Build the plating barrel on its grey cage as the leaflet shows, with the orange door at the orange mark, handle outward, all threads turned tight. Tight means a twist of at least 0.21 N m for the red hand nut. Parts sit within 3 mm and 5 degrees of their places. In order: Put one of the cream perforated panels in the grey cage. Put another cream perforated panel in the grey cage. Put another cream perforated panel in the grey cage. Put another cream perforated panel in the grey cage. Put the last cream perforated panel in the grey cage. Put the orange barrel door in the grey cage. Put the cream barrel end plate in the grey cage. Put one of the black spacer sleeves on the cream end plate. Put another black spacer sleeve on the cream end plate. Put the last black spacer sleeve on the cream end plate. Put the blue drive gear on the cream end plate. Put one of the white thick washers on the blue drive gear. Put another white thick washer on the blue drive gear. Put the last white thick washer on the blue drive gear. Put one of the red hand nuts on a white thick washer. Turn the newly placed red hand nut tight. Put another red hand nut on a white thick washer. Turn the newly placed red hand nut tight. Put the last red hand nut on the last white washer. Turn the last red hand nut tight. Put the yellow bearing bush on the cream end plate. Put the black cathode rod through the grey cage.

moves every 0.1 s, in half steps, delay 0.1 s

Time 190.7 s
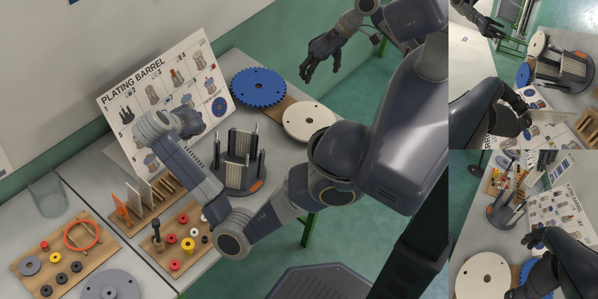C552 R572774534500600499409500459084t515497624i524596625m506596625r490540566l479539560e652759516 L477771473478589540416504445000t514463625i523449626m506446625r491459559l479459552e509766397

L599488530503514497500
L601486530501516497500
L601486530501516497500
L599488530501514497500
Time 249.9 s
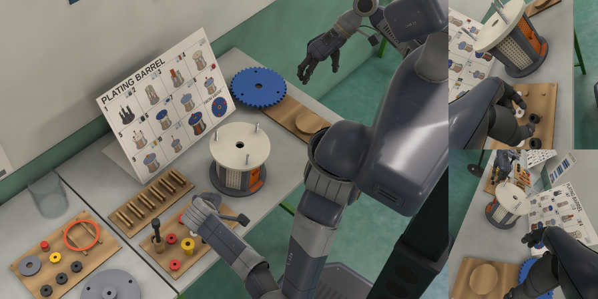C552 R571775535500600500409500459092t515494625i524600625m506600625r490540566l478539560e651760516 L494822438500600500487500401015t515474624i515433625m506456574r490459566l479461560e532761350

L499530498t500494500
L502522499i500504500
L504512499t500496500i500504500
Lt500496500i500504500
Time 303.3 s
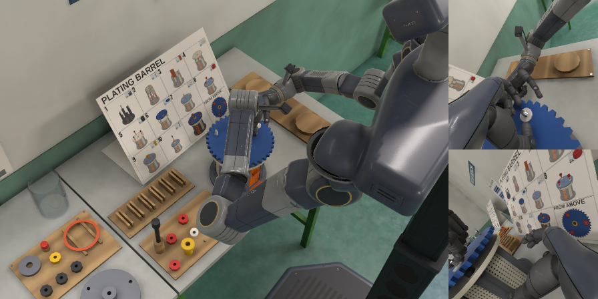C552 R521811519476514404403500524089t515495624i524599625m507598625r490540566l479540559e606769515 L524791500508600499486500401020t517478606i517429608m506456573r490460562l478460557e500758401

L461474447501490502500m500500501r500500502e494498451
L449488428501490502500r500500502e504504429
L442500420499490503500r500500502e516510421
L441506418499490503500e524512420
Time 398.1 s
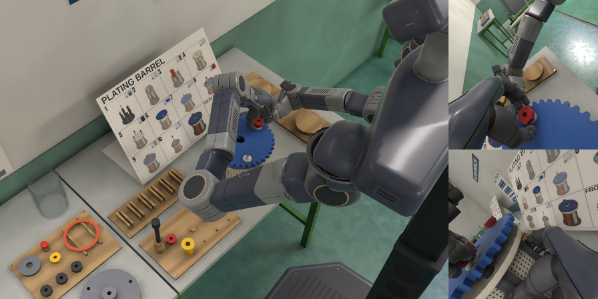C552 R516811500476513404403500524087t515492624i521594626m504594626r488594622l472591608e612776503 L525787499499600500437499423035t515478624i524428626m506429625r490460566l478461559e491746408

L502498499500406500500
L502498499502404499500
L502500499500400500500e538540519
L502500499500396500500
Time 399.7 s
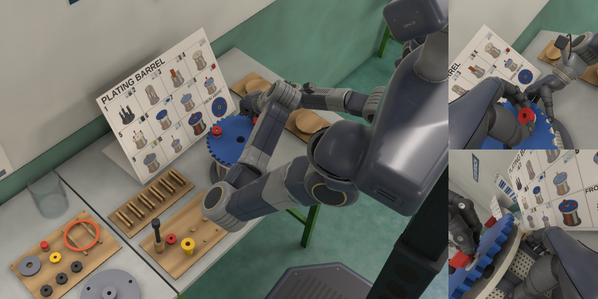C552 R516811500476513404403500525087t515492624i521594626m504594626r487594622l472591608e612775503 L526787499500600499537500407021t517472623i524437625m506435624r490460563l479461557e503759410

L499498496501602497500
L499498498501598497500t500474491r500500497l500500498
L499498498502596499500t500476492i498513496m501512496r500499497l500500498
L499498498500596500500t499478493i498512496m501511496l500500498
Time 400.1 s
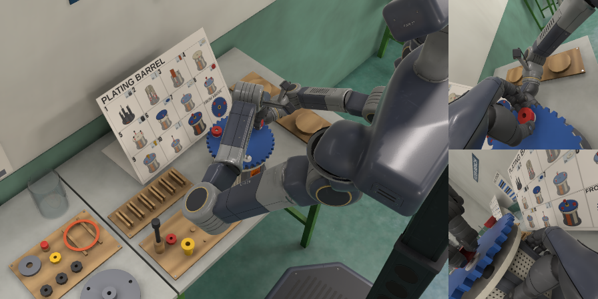C552 R516811500476513404403500524087t515492624i521594626m504594626r487594622l472591608e612775503 L526787499499600499464499407020t517472624i524437625m505435624r490460560l479460554e493749402

L497498499499596498500t499480494i498510497m500510497r500499498l500499498
L500498500499600498500t499482494i498509497m499509496r500499498
L500500500502602499500t499483495m499509497
L500498500502604499500t498484495m500508497r499499499l500499499e514460594
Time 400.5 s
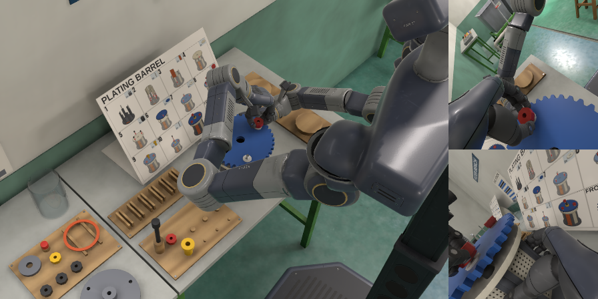C552 R516811500476513404403500524087t515492624i521594626m504594626r487594622l472591608e612775503 L525787499499600500411499455021t516472624i524437625m506435625r490459557l479459552e490742413

L500498500499604498500t498483495r499499499
L500498500498604501500t498482495m500509497
L503498501500604500500t499481494i499510497r500499499e546452601
L503498501500604500500
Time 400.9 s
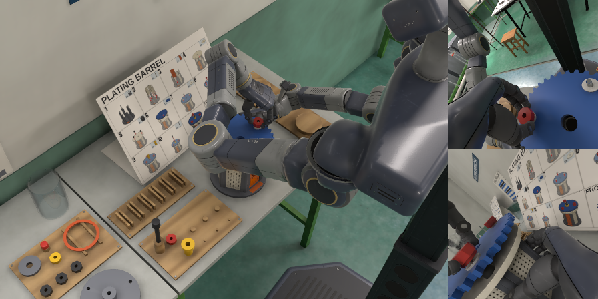C552 R516811500476513404403500524087t515492624i521594626m504594626r487594622l472591608e612775504 L525787499499600500405499530021t516472624i524437625m506435625r490458556l478458551e495734433

L502498499500600500500t499483495i499508498m500508497
L504498499500572500500t499493498i499503499m500504499
L504498499498538501500t500501500i499499500m500499500
L504498499498516501500t500502500i500498500m500498500
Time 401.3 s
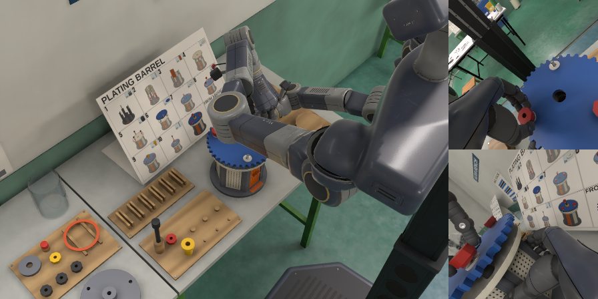C552 R516811500476513404403500524087t515492624i521594626m504594626r487594622l472591608e612775504 L525787499500600500439500579022t516472624i524436625m506434625r490457556l478458551e504727448

Lt499503500i500497500m500497500
Lt499504500i500497500m500496500
Lt499504500i500494500r500502504l500501503
Lm500497500r500501503
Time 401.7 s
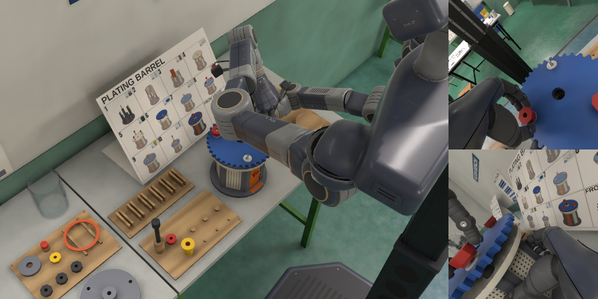C552 R516811500476513404403500524087t515492624i521594626m504594626r487594622l472591608e612775503 L525787499500600500442500582030t516476624i524433625m506431625r490457556l478458551e506726450

Lt499501500i500497500r500502507l501502506
hold
L498498494r500500503l500500503
Lr500500502l500500502
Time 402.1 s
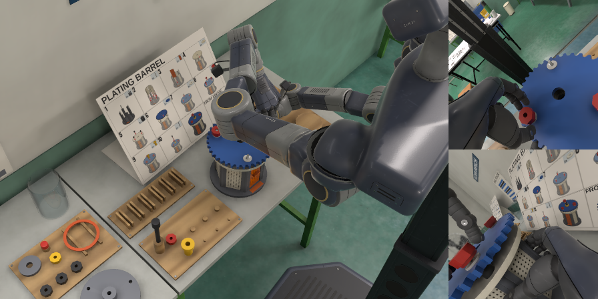C552 R516811500476513404403500524087t515492624i521594626m504594626r487594622l472591608e612775503 L525787499500600500442500582035t515478624i524429625m506429625r490460562l479460556e506726450

L500500494r500500502l500500502
hold
Lr500500502
L501498497502484499500
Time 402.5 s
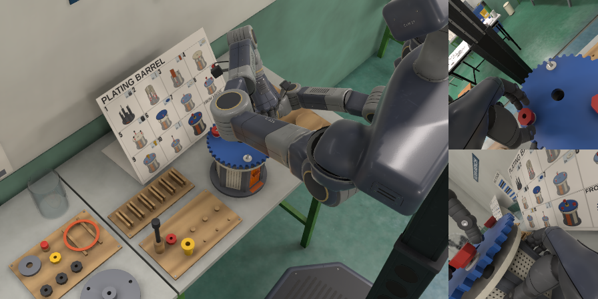C552 R516811500476513404403500524087t515492624i521594626m504594626r487594622l472591608e612775504 L525787499500600500442500582035t515478624i524429625m506428625r490460565l478460559e506726449

L501498497502444499500e468510466
L501500496500410500500
L501498496500398500500
L501498496500396500500e451540411
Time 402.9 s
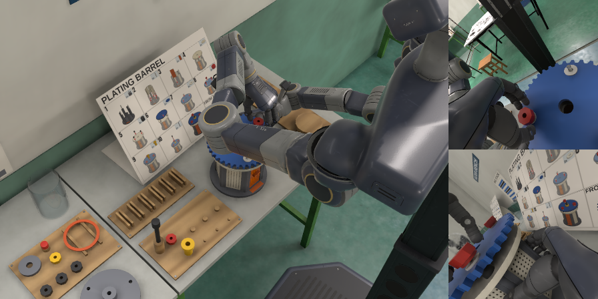C552 R516811500476513404403500524087t515492624i521594626m504594626r487594622l472591608e612775503 L525787499499600500411500546035t515478624i524429625m506428625r490460566l478460559e500729442

L501498497502396499500
L503498497502396499500e468542399
L503498497502396499500
L501498497502398499500e487532411
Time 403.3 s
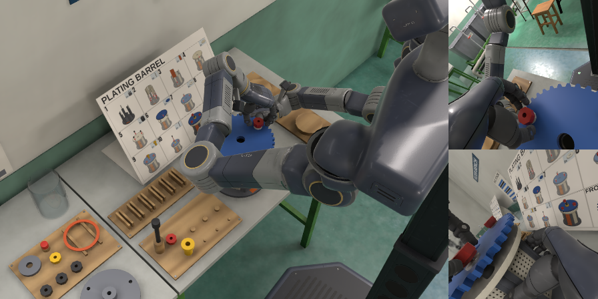C552 R516811500476513404403500524087t515492624i521594626m504594626r487594622l472591608e612775503 L525787499499600500405499470035t515478624i524429625m506428625r490460566l478460559e491738422

L501498497502400499500
L503500497499402498500
L504500499499406498500
L502498499500408500500
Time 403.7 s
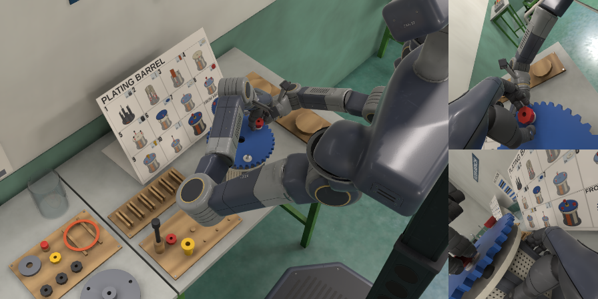C552 R516811500476513404403500524087t515492624i521594626m504594626r487594622l472591608e612775504 L525787499500600499451499413035t515478624i524429625m506428625r490460566l478460559e490745405

L502498499500406500500
L502500499500404500500
L500500500501400502500
L500500500499396503500e545534561
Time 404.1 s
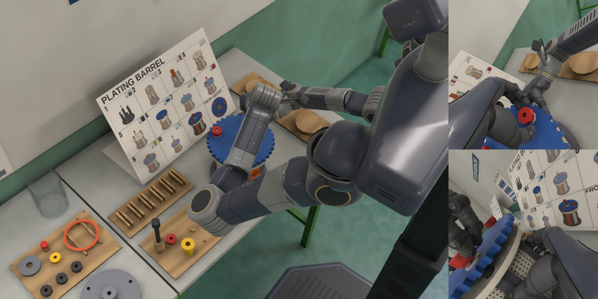C552 R516811500476513404403500524087t515492624i521594626m504594626r487594622l472591608e612775504 L526787499501600500510500400035t515478624i524429625m506428625r490460566l478460559e496753403

L499500498498396501500l500501501
L499502498498398501500t500498500i500503500m500502500e547512585
L501502496499426503500t500496500i500505500m500505500
L501500496499462503500i500505500
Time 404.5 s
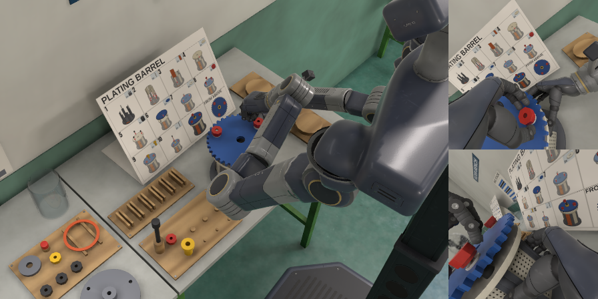C552 R516811500476513404403500524087t515492624i521594626m504594626r487594622l472591608e612775504 L526787500501600501581500441033t515477624i524430625m506429625r490460566l478461560e506759418

L501500496498490501500t500497500i500505500m500505500
L501500496498508501500t500497500i500505500m501505500
L501500496498542501500i500501500m501500500
L501502497498580501500t500493498i499505498m500503498r500500499l501500499e460492437
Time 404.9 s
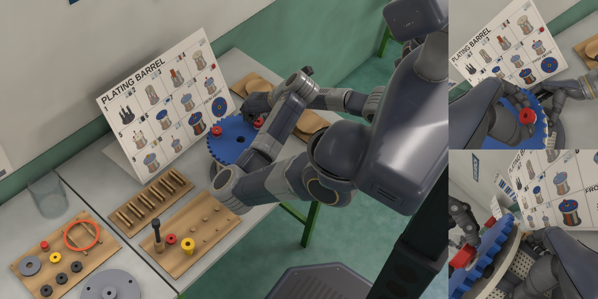C552 R516811500476513404403500524087t515492624i521594626m504594626r487594622l472591608e612775504 L525786500500600501584500446026t515474624i524434626m506434626r490460566l478461560e508759421

L503500495500598500500t501482495i498510497m499508497r500500497l501500497
L503500495500602500500t503472490i498515495m499513494e451472428
L501500497500602500500r500500497l501500497
L501500497499602498500i498516495m500514495r500500497l501499497
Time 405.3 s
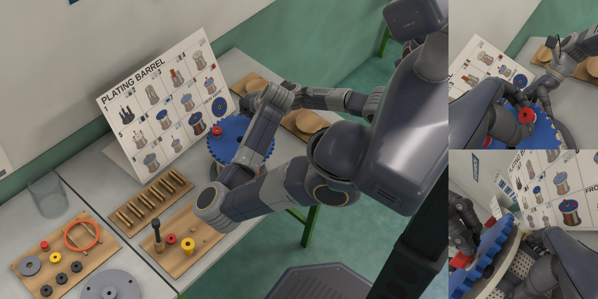C552 R516811500476513404403500524087t515492624i521594626m504594626r487594622l472591608e612775503 L525787499499600499523499403022t516472624i524435625m505435625r490460563l479461557e499756407

L501498497501600497500
L501498497501596497500t501475491i497515495m500513495r500500497l500500498
L501500497500592500500t501476492i497514496m500512495r500500497l500500498
L501500497500592500500t501478493i497513496m500511496l500500498
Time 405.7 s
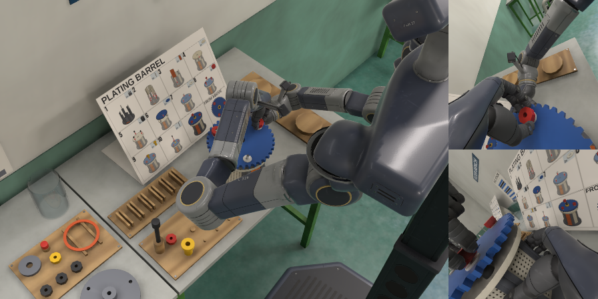C552 R516811500476513404403500524087t515492624i521594626m504594626r487594622l472591608e612775503 L525787499500600500452499412021t516472624i525436625m505435625r490460560l479461554e490745403

L501500497499596498500t501481494i497511497m500510497r500499497l500499498
L499500498499600498500t501482495m500509497
L499500498500602500500t500483495i498510497l500499499e513464590
L501500497500602500500t500484496m501508497r499499499l500499499
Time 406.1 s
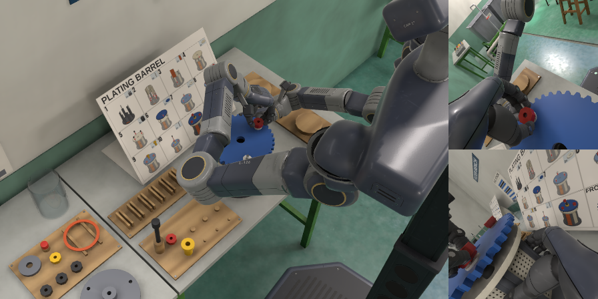C552 R516811500476513404403500524087t515492624i521594626m504594626r487594622l472591608e612775503 L525787499500600500406500466022t516472624i524435626m505435625r490459557l479460552e489740415

L501500497500602500500
L501500497500602500500r500498499l500499499e543460597
L499500498501602502500i498509497
L499500498501602502500
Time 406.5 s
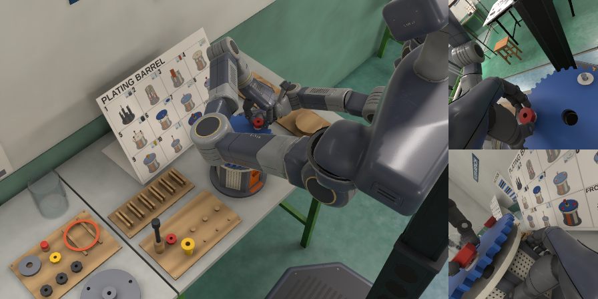C552 R516811500476513404403500524087t515492624i521594626m504594626r487594622l472591608e612775503 L525787499500600500409500541022t515472624i524436625m506435625r490458556l478458551e496731436

L501498497498586501500t500491498i499505499m500504499e553470565
L501498497498550501500t500499500i500501500m500501500r500501500
L499500498500520500500t500501500i500499500m500499500
Lt500503500i500498500m500497500
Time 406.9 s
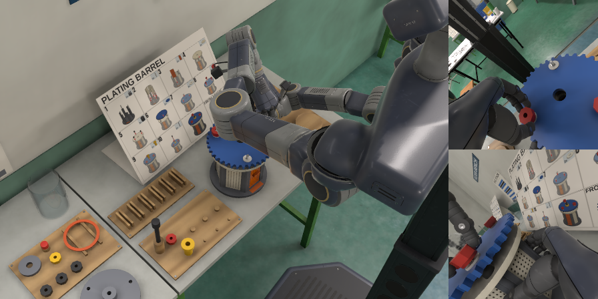C552 R516811500476513404403500524087t515492624i521594626m504594626r487594622l472591608e612775503 L525787499500600500441501581024t516474624i525435626m506435626r490458556l478458551e505725449

L501500496501502502500t500504500i500497500m500496500
Lt500505500i500494500m500495500r500501502l500501501
L501498497t499503500i499495500r500501506l501503503
Lt499501500r500501505l501502505
